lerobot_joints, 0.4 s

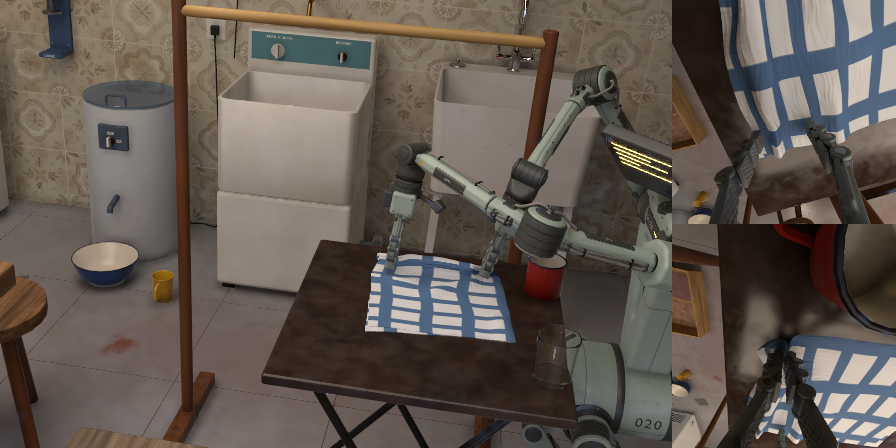R joints 145 -8 -124 91 -42 60 -108, 485 133 800, 24 -1 -97, 0 100 -1, 4. L joints 105 19 -92 58 93 -99 38, 698 133 802, 10 10 -99, 0 100 10, 64. Torso joints 134. Camera 584 1843 1664, 13 -90 -42, -98 -17 6
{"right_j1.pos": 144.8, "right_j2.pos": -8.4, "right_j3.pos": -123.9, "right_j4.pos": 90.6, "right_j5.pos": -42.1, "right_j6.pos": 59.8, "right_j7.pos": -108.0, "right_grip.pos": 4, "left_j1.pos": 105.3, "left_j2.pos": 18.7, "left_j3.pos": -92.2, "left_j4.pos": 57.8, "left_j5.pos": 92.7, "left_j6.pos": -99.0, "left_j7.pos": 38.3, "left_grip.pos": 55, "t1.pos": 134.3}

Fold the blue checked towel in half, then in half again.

{"right_j1.pos": 144.5, "right_j2.pos": -8.5, "right_j3.pos": -124.0, "right_j4.pos": 90.5, "right_j5.pos": -42.1, "right_j6.pos": 59.7, "right_j7.pos": -108.1, "right_grip.pos": 5, "left_j1.pos": 103.6, "left_j2.pos": 21.8, "left_j3.pos": -90.0, "left_j4.pos": 59.9, "left_j5.pos": 94.1, "left_j6.pos": -96.4, "left_j7.pos": 38.3, "left_grip.pos": 55, "t1.pos": 133.9}
